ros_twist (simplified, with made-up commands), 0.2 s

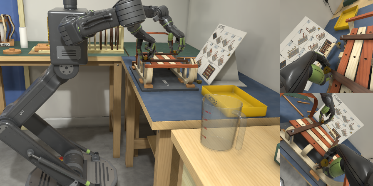R 373 -107 971, 0 0 -100, 97 23 0, 19, tips 11 30 124, 24 65 125, 5 63 125, -10 43 56, -22 41 51. L 570 59 971, 1 0 -100, -79 61 0, 19, tips 17 -30 124, 25 -62 125, 7 -66 126, -10 -43 56, -22 -42 51. Base. Camera 120 -1477 1264, 16 93 -33, 99 -16 4

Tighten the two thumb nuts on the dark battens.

right_twist: {linear: {x: 0.006, y: 0.000, z: 0.069}, angular: {x: 0.01, y: -0.01, z: -0.03}}
right_gripper: {position: 0.027}
right_thumb: {thumb_x: 0.000, thumb_y: -0.023, thumb_z: 0.002}
right_index: {index_x: 0.001, index_y: 0.023, index_z: 0.001}
right_middle: {middle_x: 0.000, middle_y: 0.024, middle_z: 0.002}
right_ring: {ring_x: 0.000, ring_y: 0.000, ring_z: 0.000}
right_little: {little_x: 0.000, little_y: 0.000, little_z: 0.000}
left_twist: {linear: {x: 0.002, y: 0.002, z: 0.052}, angular: {x: 0.00, y: 0.00, z: 0.00}}
left_gripper: {position: 0.027}
left_thumb: {thumb_x: -0.001, thumb_y: 0.026, thumb_z: 0.002}
left_index: {index_x: -0.002, index_y: -0.028, index_z: 0.000}
left_middle: {middle_x: 0.000, middle_y: -0.019, middle_z: 0.003}
left_ring: {ring_x: 0.000, ring_y: 0.000, ring_z: 0.000}
left_little: {little_x: 0.000, little_y: 0.000, little_z: 0.000}
cmd_vel: {linear: {x: 0.000, y: 0.000}, angular: {z: 0.00}}
